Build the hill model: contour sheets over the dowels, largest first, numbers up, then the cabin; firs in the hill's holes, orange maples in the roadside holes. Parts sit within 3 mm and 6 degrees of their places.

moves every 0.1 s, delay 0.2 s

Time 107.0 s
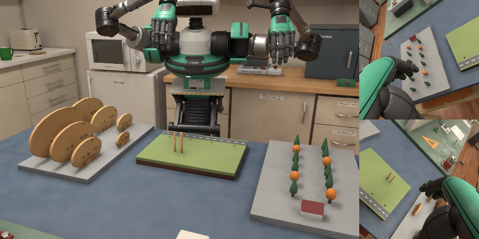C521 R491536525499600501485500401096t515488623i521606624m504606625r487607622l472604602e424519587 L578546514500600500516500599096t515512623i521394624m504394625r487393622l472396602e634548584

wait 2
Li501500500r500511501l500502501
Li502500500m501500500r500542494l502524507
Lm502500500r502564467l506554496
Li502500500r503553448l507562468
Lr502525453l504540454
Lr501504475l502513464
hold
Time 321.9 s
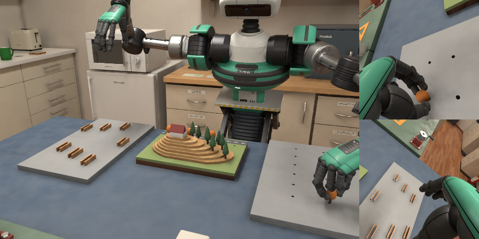C521 R446536523499600501465500406096t515488623i521606624m504606625r487607622l472604602e447542610 L585604403499600500600501508016t515470624i524439625m506439625r490460565l478461559e628554482

L490478519500503500500i499506498r500500497
L483484532500505500500l501499498
L477493542501507500500t501489497i499506498m499506498r500500497l500500498
L474497547501508501500t501487496i499506498m499506497l500500498
L473497547501508501500r500499497l500500498e520501507
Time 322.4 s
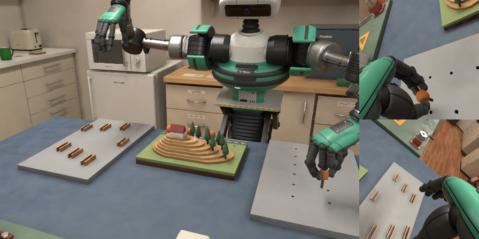C521 R446536523499600501465500406096t515488623i521606624m504606625r487607622l472604602e447542610 L579595413500600499600500502014t515470624i524440625m507440625r490460561l479460555e643551485

L473498547501508500500t501486496i499507498m500506497r500499497l500499498e515498506
L473498547500508500500e510498504
L474498547501508501500e507500503
L473496546501508501500r500499499l500499499e503499501
L474498546501508500500
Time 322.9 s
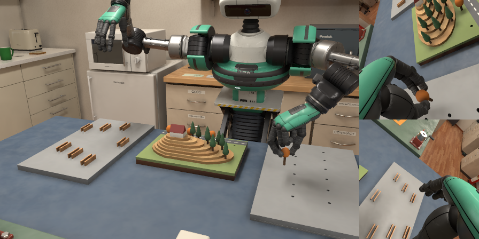C521 R446536523499600501465500406096t515488623i521606624m504606625r487607622l472604602e447542611 L564593439500600499599500487014t515469624i524440625m506440625r490459557l479459552e651551488

L474497546501508500500
L473497546500508501500r499499499
L474498547500508501500
L475500544501507500500e489498496
L478504538501506500500e488498496
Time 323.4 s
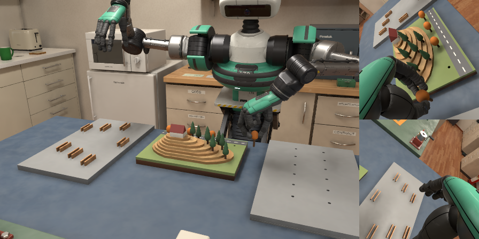C521 R446536523499600501465500406096t515488623i521606624m504606625r487607622l472604602e447542610 L549592465499600500596501472014t515469624i524440625m506440625r490458556l478458551e649551487

L487510523e493502498
L496515508e498506499
L500511500500501501500
L501505499
hold
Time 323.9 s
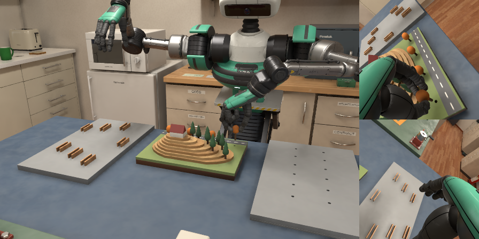C521 R446537523499600501465500406096t515488623i521606624m504606625r487607622l472604602e447542610 L542597478499600500594501465014t515469624i524440625m506440625r490458556l478458551e645552486

hold
hold
hold
L500500499t500487497
L499502499502499499500
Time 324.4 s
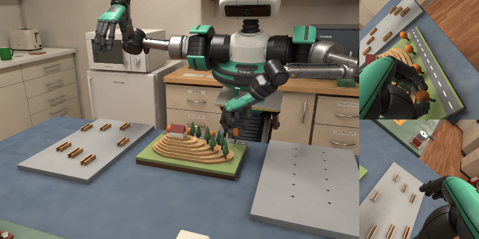C521 R446536523499600501465500406096t515488623i521606624m504606625r487607622l472604602e447542610 L542597478499600500593501465014t515469624i524440625m506440625r490458556l478458551e646552486

L498504499504499499500
L499505500
L500504500t500488496i499506498m500505498
L500504500t500489496
L500504500t500490497i499505498
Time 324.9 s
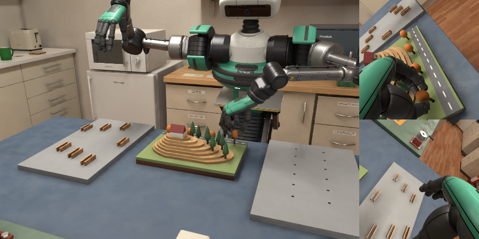C521 R446536523499600501465500406096t515488623i521606624m504606625r487607622l472604602e447542610 L541599478500600504594502465014t515469624i524440625m506440625r490458556l478458551e645553485

L500504500
L500504500t501487496i499506498m500506498
L500503500t501486496
L500502500
Li498507498m499507497
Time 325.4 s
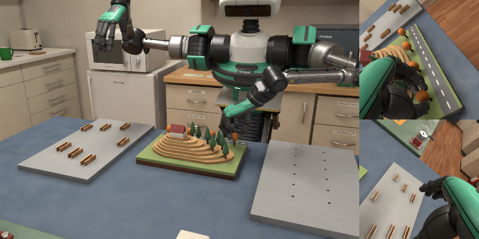C521 R446536523499600501465500406096t515488623i521606624m504606625r487607622l472604602e447542610 L541602478500600503594502465014t514469624i524440625m507440625r490458556l478458551e644554485

hold
hold
Lt501491498i499505499m500505499
Lt500498500i500501500m500501500
Lt500501500i500499500m500499500
